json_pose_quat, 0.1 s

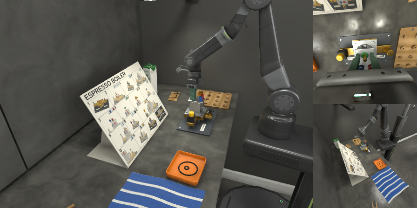R 474 -9 146, 0 0 -100, 14 -99 0, 30. Base. Camera 83 992 664, 47 -75 -46, -86 -51 -4
{"arm": {"position": [0.474, -0.009, 0.146], "rotation": [0.001, -0.997, -0.071, 0.001], "gripper": 0.030}, "base": [0.000, 0.000, 0.000]}

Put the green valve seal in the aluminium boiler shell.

{"arm": {"position": [0.474, -0.010, 0.146], "rotation": [0.001, -0.998, -0.070, 0.001], "gripper": 0.037}}
